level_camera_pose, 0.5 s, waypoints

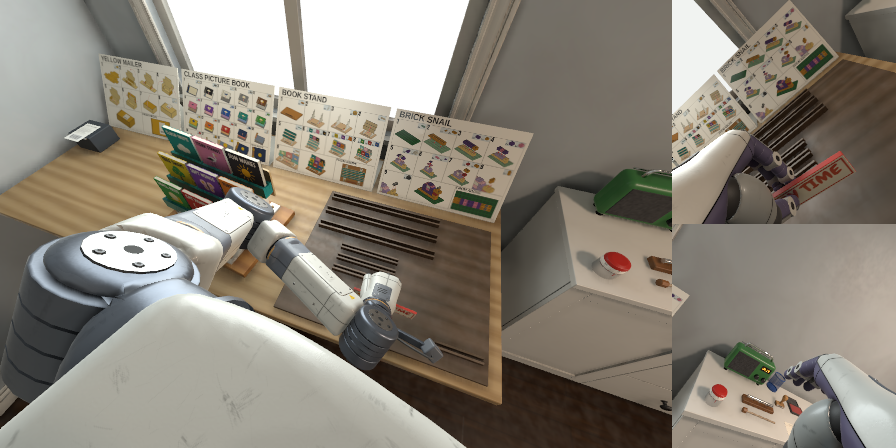R 594 374 47, 32 85 43, 50 -53 68, 96, tips 15 -12 123, 21 106 124, 4 106 125, -13 107 122, -28 104 102. L 111 609 245, 5 98 18, -37 19 -91, 1, tips 15 -37 124, 24 -53 126, 6 -54 125, -10 -42 56, -22 -42 51. Base. Head 37 52. Camera 753, 0 79 61, 100 0 0
R649593262532585543550447568096t500500500i500500500m500500500r500500500l500500500 L528652311505598518463519409001t500500500i500500500m500500500r500500500l500500500 B500500500 E500500

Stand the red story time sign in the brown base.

R648594262532585542550447568096 L482646331503598519460519410000t501489497i498506497m500505498l501500500
